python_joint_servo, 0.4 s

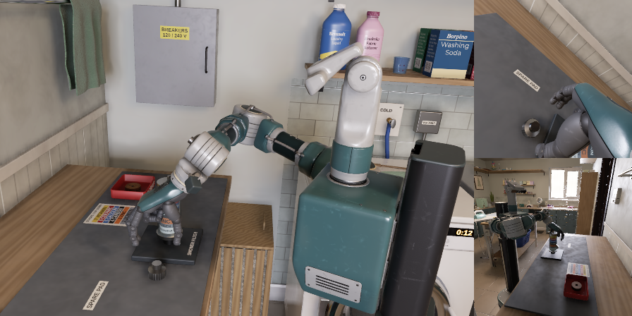R joints 101 17 -84 120 68 -84 78, 412 133 100, -1 0 -100, 88 47 0, 71, tips 15 3 124, 23 90 126, 6 90 125, -10 40 66, -21 39 59. Torso joints 590. Base. Camera -74 754 580, 41 -84 -34, -89 -45 5
arm.servo_j([1.769, 0.289, -1.466, 2.094, 1.190, -1.463, 1.357])
arm.gripper.move(0.071)
arm.move_thumb(0.015, 0.003, 0.124)
arm.move_index(0.023, 0.090, 0.126)
arm.move_middle(0.006, 0.090, 0.125)
arm.move_ring(-0.010, 0.040, 0.066)
arm.move_little(-0.021, 0.039, 0.059)
torso.move(0.590)
base.move(0.000, 0.000, 0.000)

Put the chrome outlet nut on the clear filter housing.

arm.servo_j([1.732, 0.285, -1.504, 2.107, 1.134, -1.436, 1.370])
arm.move_little(-0.021, 0.039, 0.058)
